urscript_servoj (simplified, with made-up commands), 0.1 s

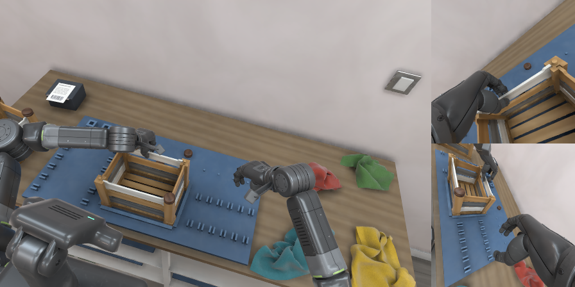R joints 144 73 -110 107 116 -73 -10, 440 -304 265, 0 0 -100, 71 70 0, 44, tips 15 17 124, 24 76 125, 7 76 125, -10 40 66, -21 39 59. L joints 107 27 -87 104 63 -86 77, 539 46 168, 2 -1 -100, -100 1 -2, 1, tips 15 -39 124, 24 -55 125, 6 -55 125, -10 -42 56, -22 -42 51. Torso joints 204. Base. Camera -29 -242 1003, 64 7 -77, 24 -96 11
right: servoj([2.5052, 1.2775, -1.9194, 1.8599, 2.0257, -1.2741, -0.1746])
right: rq_move(138)
right: set_thumb([0.015, 0.017, 0.124])
right: set_index([0.024, 0.076, 0.125])
right: set_middle([0.007, 0.076, 0.125])
right: set_ring([-0.010, 0.040, 0.066])
right: set_little([-0.021, 0.039, 0.059])
left: servoj([1.8755, 0.4715, -1.5184, 1.8148, 1.0994, -1.4977, 1.3446])
left: rq_move(251)
left: set_thumb([0.015, -0.039, 0.124])
left: set_index([0.024, -0.055, 0.125])
left: set_middle([0.006, -0.055, 0.125])
left: set_ring([-0.010, -0.042, 0.056])
left: set_little([-0.022, -0.042, 0.051])
set_torso([0.204])
set_base([0.000, 0.000, 0.0000])

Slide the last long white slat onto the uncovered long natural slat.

left: servoj([1.8624, 0.4732, -1.5260, 1.8224, 1.0845, -1.4926, 1.3547])
left: rq_move(255)
left: set_thumb([0.016, -0.050, 0.121])
left: set_index([0.022, -0.049, 0.123])
left: set_middle([0.006, -0.050, 0.122])
left: set_ring([-0.011, -0.042, 0.056])
left: set_little([-0.021, -0.041, 0.052])
set_base([0.000, 0.000, -0.0001])
